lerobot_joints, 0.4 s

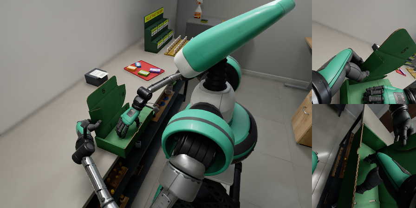R joints 58 48 -75 121 56 -53 -2, 393 -19 865, 12 -3 -99, 31 95 1, 96, tips 16 -8 122, 21 100 126, 4 106 125, -12 106 122, -28 104 102. L joints 20 48 -23 111 90 -33 38, 504 91 994, -1 -94 -33, -100 1 0, 4, tips 15 -29 124, 20 -47 124, 2 -47 124, -13 -47 122, -27 -49 109. Torso joints 274. Base. Camera 27 545 1594, 28 -72 -63, -92 -39 3
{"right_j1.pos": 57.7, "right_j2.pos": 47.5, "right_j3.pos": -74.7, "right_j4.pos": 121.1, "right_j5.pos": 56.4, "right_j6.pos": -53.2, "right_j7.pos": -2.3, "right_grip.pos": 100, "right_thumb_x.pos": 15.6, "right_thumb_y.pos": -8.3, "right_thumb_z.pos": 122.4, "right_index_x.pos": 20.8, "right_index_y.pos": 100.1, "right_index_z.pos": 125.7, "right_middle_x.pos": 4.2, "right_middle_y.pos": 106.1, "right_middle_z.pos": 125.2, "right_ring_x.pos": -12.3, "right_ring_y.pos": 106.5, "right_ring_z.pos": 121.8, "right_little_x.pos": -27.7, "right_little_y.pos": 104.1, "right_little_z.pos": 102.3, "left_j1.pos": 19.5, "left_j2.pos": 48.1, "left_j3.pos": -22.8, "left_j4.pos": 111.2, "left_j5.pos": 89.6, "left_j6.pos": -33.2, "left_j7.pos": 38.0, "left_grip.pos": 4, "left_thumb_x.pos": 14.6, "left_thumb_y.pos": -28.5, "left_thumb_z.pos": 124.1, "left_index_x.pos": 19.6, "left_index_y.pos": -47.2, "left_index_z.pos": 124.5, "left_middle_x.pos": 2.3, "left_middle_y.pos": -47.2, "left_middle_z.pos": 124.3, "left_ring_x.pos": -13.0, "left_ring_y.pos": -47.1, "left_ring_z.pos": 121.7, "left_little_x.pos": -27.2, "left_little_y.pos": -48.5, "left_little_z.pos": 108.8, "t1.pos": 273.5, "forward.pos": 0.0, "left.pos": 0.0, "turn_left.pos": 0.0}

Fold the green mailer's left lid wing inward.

{"right_j1.pos": 57.9, "right_j2.pos": 46.7, "right_j3.pos": -75.5, "right_j4.pos": 120.0, "right_j5.pos": 56.1, "right_j6.pos": -54.8, "right_j7.pos": -2.4, "right_grip.pos": 85, "right_thumb_x.pos": 15.5, "right_thumb_y.pos": -7.5, "right_thumb_z.pos": 122.7, "right_index_x.pos": 22.5, "right_index_y.pos": 91.1, "right_index_z.pos": 127.3, "right_middle_x.pos": 4.2, "right_middle_y.pos": 106.5, "right_middle_z.pos": 125.3, "right_ring_x.pos": -12.3, "right_ring_y.pos": 106.6, "right_ring_z.pos": 121.8, "right_little_x.pos": -27.6, "right_little_y.pos": 104.3, "right_little_z.pos": 102.4, "left_j1.pos": 19.7, "left_j2.pos": 48.0, "left_j3.pos": -23.0, "left_j4.pos": 111.0, "left_j5.pos": 89.3, "left_j6.pos": -33.2, "left_j7.pos": 38.3, "left_grip.pos": 12, "left_thumb_x.pos": 14.6, "left_thumb_y.pos": -24.3, "left_thumb_z.pos": 123.1, "left_index_x.pos": 19.5, "left_index_y.pos": -51.7, "left_index_z.pos": 125.3, "left_middle_x.pos": 1.4, "left_middle_y.pos": -51.9, "left_middle_z.pos": 124.1, "left_ring_x.pos": -12.8, "left_ring_y.pos": -51.7, "left_ring_z.pos": 121.4, "left_little_x.pos": -28.1, "left_little_y.pos": -54.3, "left_little_z.pos": 108.7, "t1.pos": 273.1, "forward.pos": 0.0, "left.pos": 0.0, "turn_left.pos": 0.0}
